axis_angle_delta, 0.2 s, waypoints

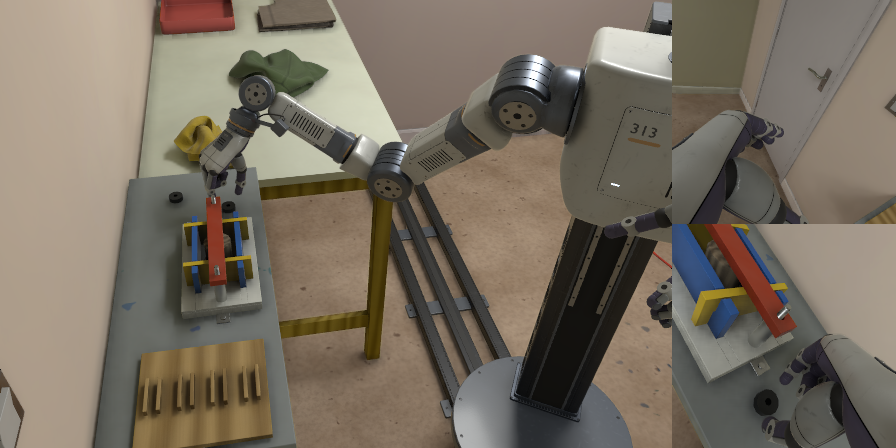R 153 -766 42, 0 0 -100, 89 -46 0, 23, tips 15 20 124, 15 73 125, 6 44 74, -10 40 66, -21 39 59. L 434 -48 358, 36 -75 -56, -91 -42 -3, 96, tips 15 12 123, 21 -106 124, 4 -106 125, -13 -107 122, -28 -104 102. Base. Camera 999 -171 811, -71 -29 -64, -38 92 1

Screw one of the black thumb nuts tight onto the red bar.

right position: 0.1 0.0 -0.6; rotation: 0.62 -0.23 -0.75 0.1; gripper: 2.3; thumb: 0.0 0.0 0.0; index: 0.0 0.0 0.0; middle: 0.1 0.0 -0.1; ring: 0.0 0.1 -0.1; little: 0.0 0.0 0.0
left position: 0.0 0.0 0.0
base: 0.0 0.0 0.0
